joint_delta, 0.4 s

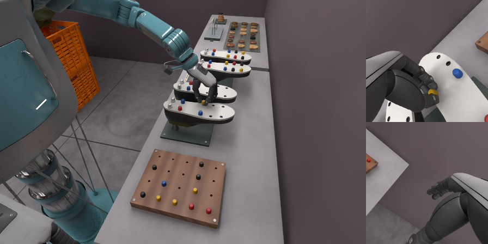R joints 29 34 -29 137 24 -107 46, 407 -196 240, 0 0 -100, 100 0 0, 96, tips 15 -12 123, 21 106 124, 4 106 125. L joints 31 65 -43 103 41 -53 43, 484 379 125, 0 0 -100, -100 -5 0, 7, tips 15 -34 125, 24 -55 126, 7 -57 126. Torso joints 400. Base. Camera 627 -218 586, -26 68 -68, 94 34 -1

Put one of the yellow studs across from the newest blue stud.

L497496499495495505500493t501492498i499505499m500503498 B500500500
